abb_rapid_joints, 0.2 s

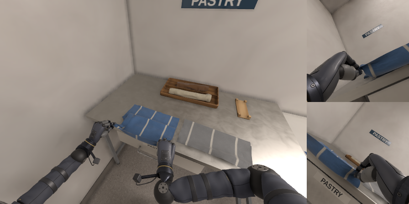R joints 52 15 -109 111 -39 -99 101, 463 38 906, 75 7 -66, 66 7 75, 0, tips 13 40 125, 17 51 126, 6 45 62, -10 43 56, -22 41 51. L joints -14 41 -5 92 14 34 29, 524 331 907, 86 -36 -37, -37 7 -93, 0, tips 16 -43 124, 17 -51 125, 6 -45 63, -10 -43 56, -22 -42 51. Torso joints 729. Base. Head 11 40. Camera 133 17 1450, 75 15 -64, 20 -98 0
T_ROB_R: MoveAbsJ [51.8,15.2,-108.8,110.5,-39.1,-99.3,100.6], vmax, fine, tool0;
T_ROB_R: g_MoveTo 0.0;
T_ROB_R: Set_thumb [12.6,39.9,125.2];
T_ROB_R: Set_index [17.0,51.3,125.6];
T_ROB_R: Set_middle [6.5,45.2,62.4];
T_ROB_R: Set_ring [-10.1,42.6,56.0];
T_ROB_R: Set_little [-21.8,41.4,50.8];
T_ROB_L: MoveAbsJ [-13.8,40.7,-5.5,92.2,14.4,33.6,29.3], vmax, fine, tool0;
T_ROB_L: g_MoveTo 0.0;
T_ROB_L: Set_thumb [16.3,-43.2,124.2];
T_ROB_L: Set_index [16.7,-50.6,125.3];
T_ROB_L: Set_middle [6.4,-45.1,62.5];
T_ROB_L: Set_ring [-10.2,-42.9,56.1];
T_ROB_L: Set_little [-21.9,-41.7,51.1];
Set_torso [728.7];
Set_base [0.0,0.0,0.0];
Set_head [11.4,40.0];

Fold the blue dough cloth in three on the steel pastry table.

T_ROB_R: MoveAbsJ [53.5,15.9,-105.1,112.3,-35.5,-99.1,98.1], vmax, fine, tool0;
T_ROB_R: Set_thumb [18.5,73.4,108.7];
T_ROB_R: Set_index [22.8,19.3,108.6];
T_ROB_R: Set_middle [6.5,44.4,63.0];
T_ROB_R: Set_ring [-10.6,42.1,56.7];
T_ROB_R: Set_little [-21.1,40.6,51.6];
T_ROB_L: MoveAbsJ [-12.1,44.2,-5.8,97.3,14.0,23.8,29.2], vmax, fine, tool0;
T_ROB_L: g_MoveTo 0.1;
T_ROB_L: Set_thumb [18.7,-72.1,109.4];
T_ROB_L: Set_index [23.2,-21.7,109.1];
T_ROB_L: Set_middle [6.4,-44.8,63.2];
T_ROB_L: Set_ring [-10.5,-42.9,55.7];
T_ROB_L: Set_little [-21.5,-41.4,51.3];
Set_base [-0.1,0.0,0.0];
Set_head [11.4,40.1];
